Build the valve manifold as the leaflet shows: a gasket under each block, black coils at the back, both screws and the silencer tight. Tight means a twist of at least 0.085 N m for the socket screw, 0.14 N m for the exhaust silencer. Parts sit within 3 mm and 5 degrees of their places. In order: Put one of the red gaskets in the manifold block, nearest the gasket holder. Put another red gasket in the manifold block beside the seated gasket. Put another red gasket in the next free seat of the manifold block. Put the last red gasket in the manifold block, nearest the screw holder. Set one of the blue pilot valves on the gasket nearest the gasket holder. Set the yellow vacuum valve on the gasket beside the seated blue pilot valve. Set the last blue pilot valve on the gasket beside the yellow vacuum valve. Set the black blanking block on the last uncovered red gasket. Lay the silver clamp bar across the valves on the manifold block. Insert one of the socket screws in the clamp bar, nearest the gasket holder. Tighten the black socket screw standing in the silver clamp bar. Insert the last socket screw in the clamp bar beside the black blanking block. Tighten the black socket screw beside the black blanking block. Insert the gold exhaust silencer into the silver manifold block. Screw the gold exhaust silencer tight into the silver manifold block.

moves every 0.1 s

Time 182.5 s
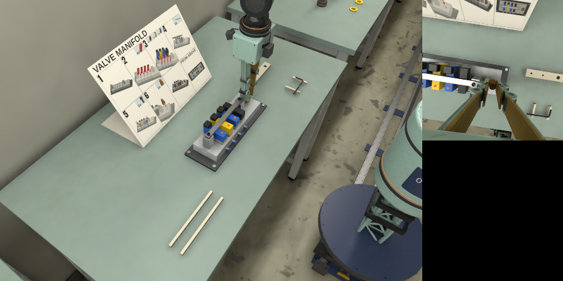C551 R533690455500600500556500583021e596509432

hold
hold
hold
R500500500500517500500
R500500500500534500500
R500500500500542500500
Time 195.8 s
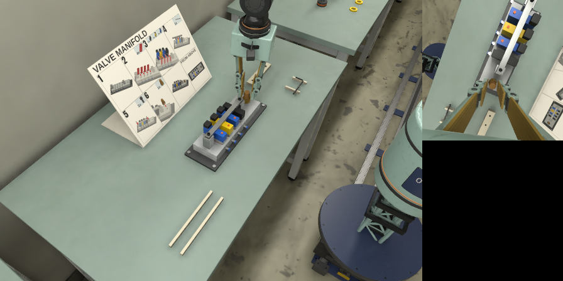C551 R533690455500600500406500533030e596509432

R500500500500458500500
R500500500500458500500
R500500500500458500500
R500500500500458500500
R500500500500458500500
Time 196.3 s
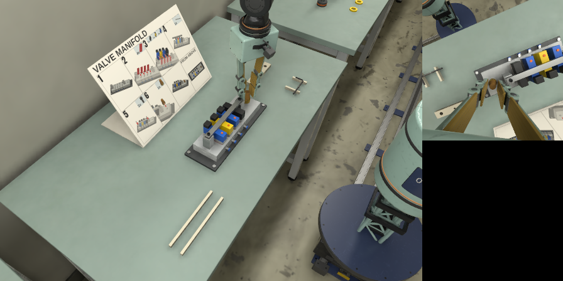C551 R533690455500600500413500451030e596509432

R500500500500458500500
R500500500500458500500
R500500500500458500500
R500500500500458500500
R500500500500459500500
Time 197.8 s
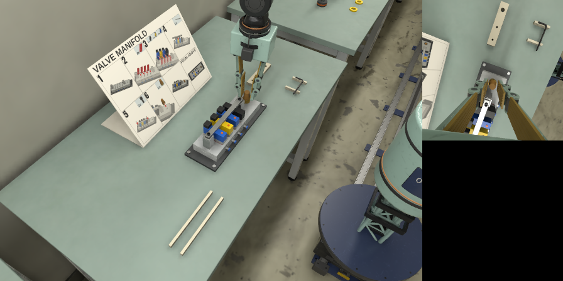C551 R533690455500600500594500467030e596509432

R500500500500476500470
R500500500500488500500
R500500500500496500500
hold
hold
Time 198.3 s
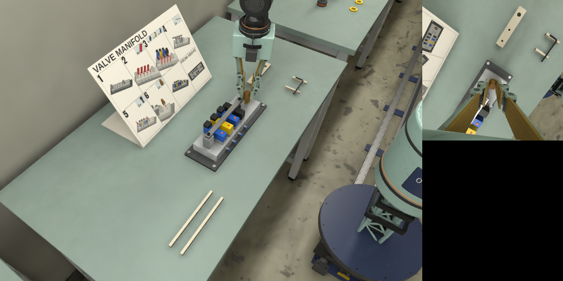C551 R533690455500600500598500482021e596509432

R500500500500500500500
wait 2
R500500500500517500500
R500500500500534500500
R500500500500542500500
R500500500500542500500
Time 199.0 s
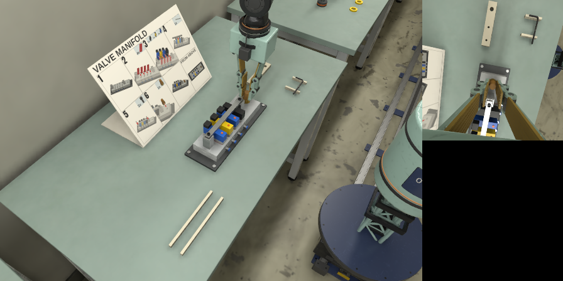C551 R533690455500600500580500440021e596509432

R500500500500542500500
R500500500500542500500
R500500500500542500500
R500500500500542500500
R500500500500542500500
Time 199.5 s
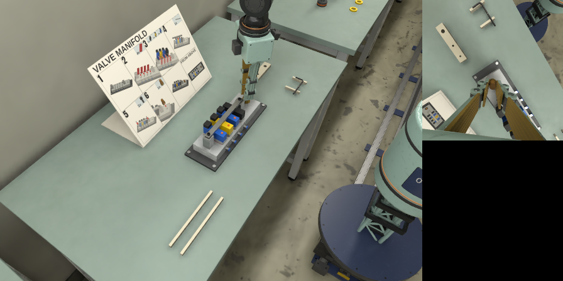C551 R533690455500600500516500401021e596509433

R500500500500542500500
R500500500500542500500
R500500500500542500500
R500500500500542500500
R500500500500542500500
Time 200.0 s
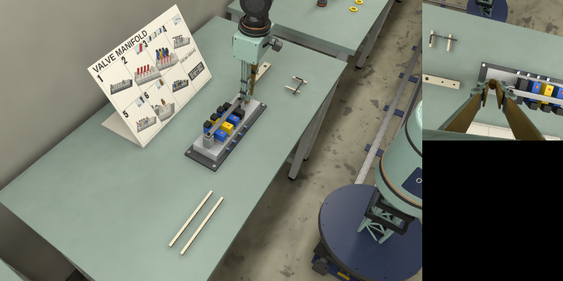C551 R533690455500600500443500418021e596509433

R500500500500542500500
R500500500500542500500
R500500500500542500500
R500500500500542500500
R500500501500543500500
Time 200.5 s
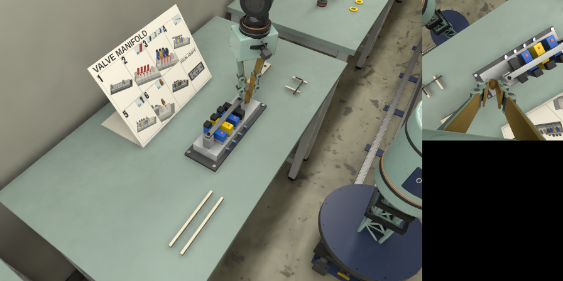C551 R533690455500600500402500481021e596509432

R500500501500542500500
R500500500500542500500
R500500500500542500500
R500500500500542500500
R500500501500542500500
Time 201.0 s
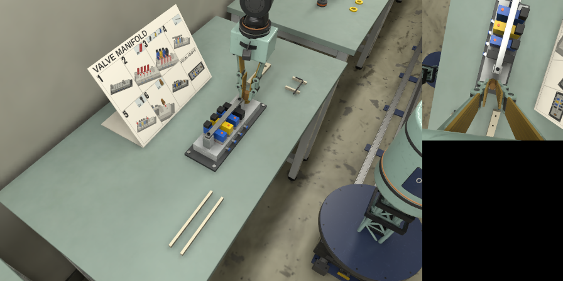C551 R533690455500600500412500548021e596509432

R500500501500542500500
R500500501500542500500
R500500500500542500500
R500500500500542500500
R500500500500542500500
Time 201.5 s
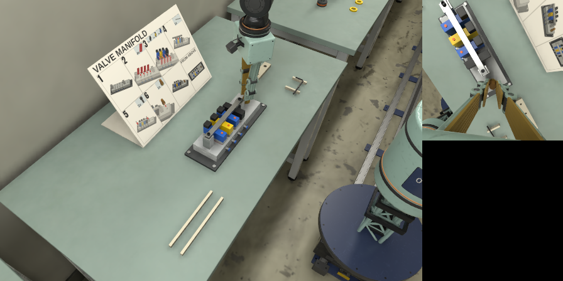C551 R533690455500600500470500595021e596509432

R501500501500537500500
R501500501500527500500
R501500500500516500510
R500500500500507500509
hold
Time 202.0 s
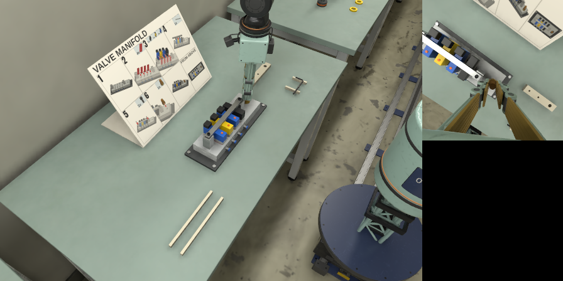C551 R533690455500600500512500599021e596509432

hold
hold
hold
R500500500500494500500
R500500500500478500500
R500500500500464500500
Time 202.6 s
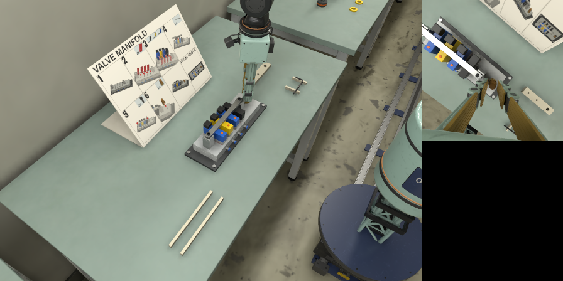C551 R533690455500600500499500600030e596509433

R500500500500458500500
R500500500500458500500
R500500500500458500500
R500500500500458500500
R500500500500458500500
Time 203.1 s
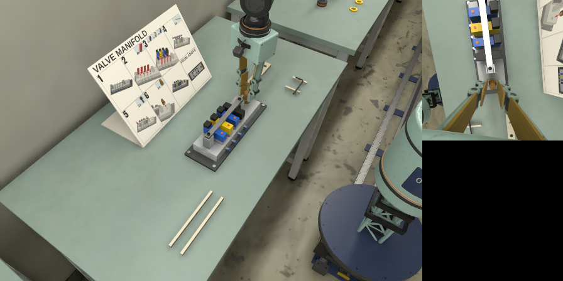C551 R533690455500600500430500572030e596509433

R500500500500458500500
R500500500500458500500
R500500500500458500500
R500500500500458500500
R500500500500458500500
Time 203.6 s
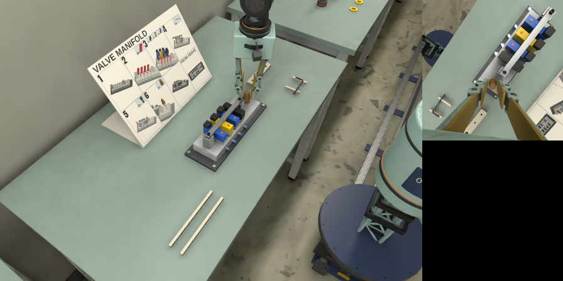C551 R533690455500600500401500511030e596509433

R500500500500458500500
R500500500500458500500
R500500500500458500500
R500500500500458500500
R500500500500458500500
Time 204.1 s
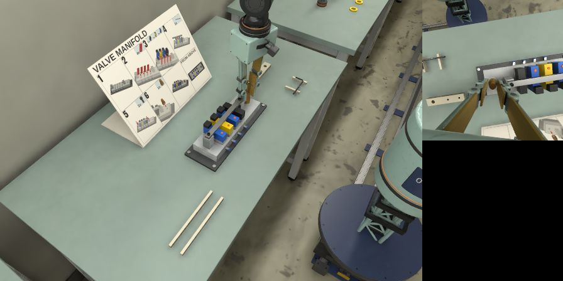C551 R533690455500600500426500433030e596509433

R500500500501458500500
R500500500501458500500
R500500500500458500500
R500500500500459500500
R500500500500458500500
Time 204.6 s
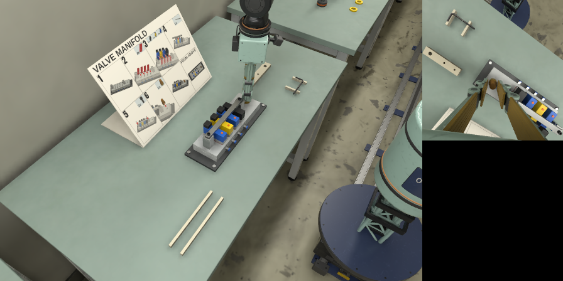C551 R533690455500600500486500401030e596509432

R500500500500458500500
R500500501500458500500
R500500500500458500500
R500500500500458500500
R500500500500458500500
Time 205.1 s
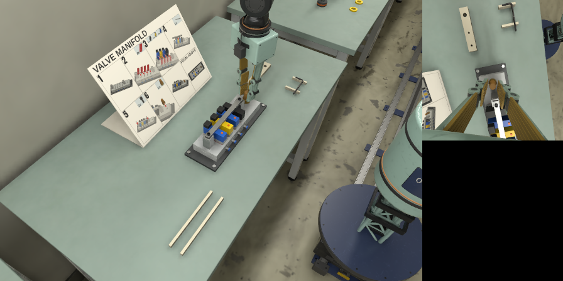C551 R533690455500600500564500424030e596509432

R501500500500458500500
R501500500500458500500
R500500500500465500500
R499500500500476500470
R500500500500488500500
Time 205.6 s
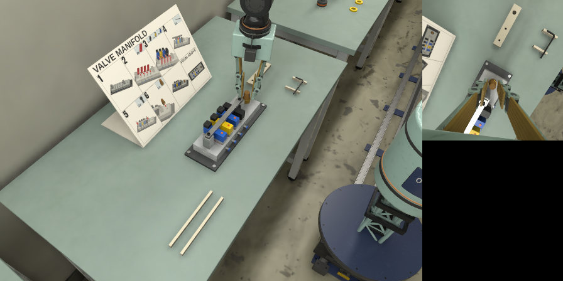C551 R533690455500600500597500476030e596509433

R500500500500496500500
hold
hold
hold
R500500500500517500500
R500500500500534500500
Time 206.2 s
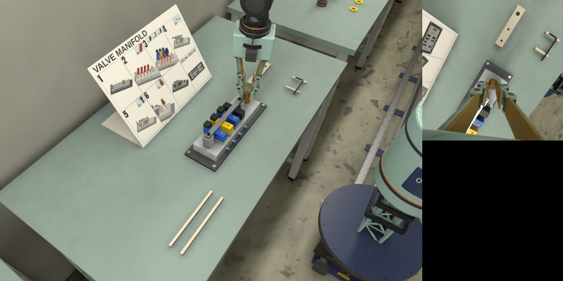C551 R533690455500600500597500474021e596509433

R500500500500542500500
R500500500500542500500
R500500500500542500500
R500500500500542500500
R500500500500542500500
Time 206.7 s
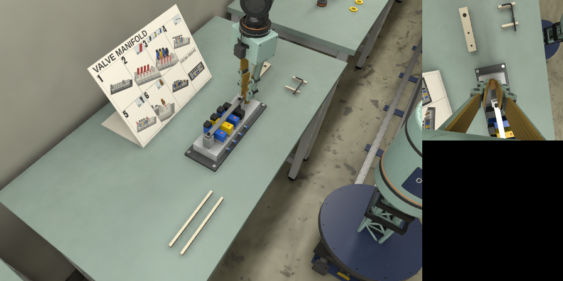C551 R533690455500600500552500414021e596509432

R500500500500542500500
R500500500500542500500
R500500500500542500500
R500500500500542500500
R500500500500542500500
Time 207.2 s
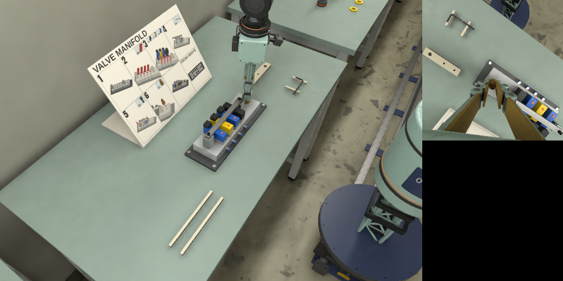C551 R533690455500600500477500403021e596509432

R500500500500542500500
R500500501500542500500
R500500501500542501500
R500500500500542500500
R500500500500541500500
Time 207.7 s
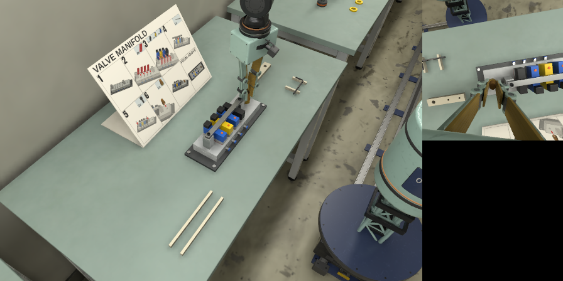C551 R533691455500600500416500445021e596509432

R500501501500542500500
R500501501500542500500
R500501501500542500500
R500501501500542500500
R500501500501542500500
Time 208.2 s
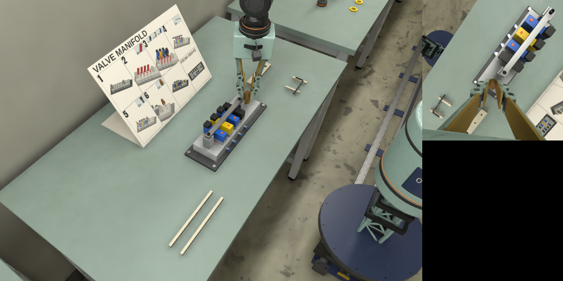C551 R533691455500600500402500519021e596509433

R500501501501542500500
R500501501500542500500
R501501501500542501500
R501501501500542501500
R501501500500542500500
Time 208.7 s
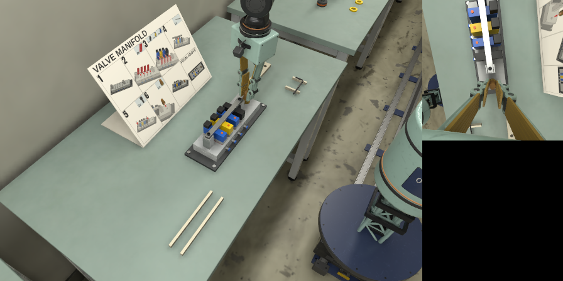C551 R533691455499600500436500577021e596509433

R500501501500542499500
R500501500500542499500
R500501500500538500500
R501501500500527500500
R501501501500516500510
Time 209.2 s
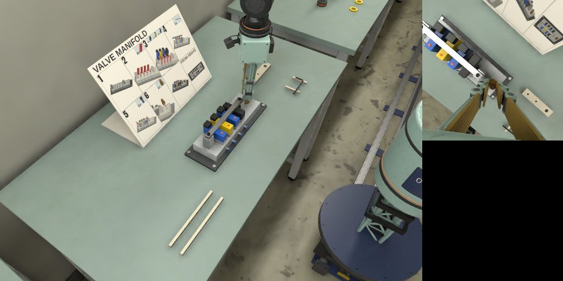C551 R533691455500600500506500600021e596509432

R501501501500507500509
R501501500500502500500
R500500500
R499499500500493500500
R500499500500478500500
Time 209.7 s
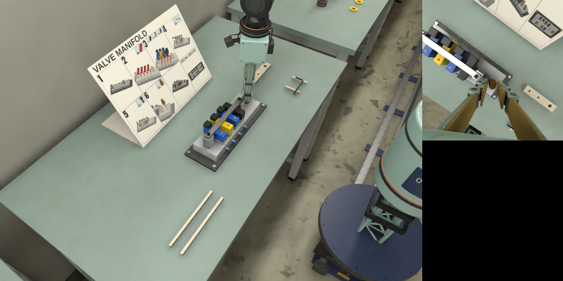C551 R533691455500600500512500599030e596509433

R500500500500464500500
R500500500500458500500
R500500500500457500500
R500500500500458500500
R500500500500458500500
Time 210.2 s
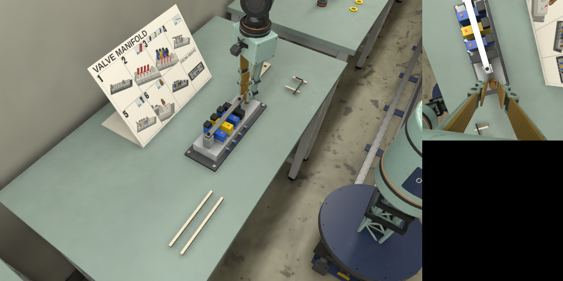C551 R533691455500600500442500581030e596509433

R500500500500458500500
R500500500500458500500
R500500500500458500500
R500500500500458500500
R500500500500458500500
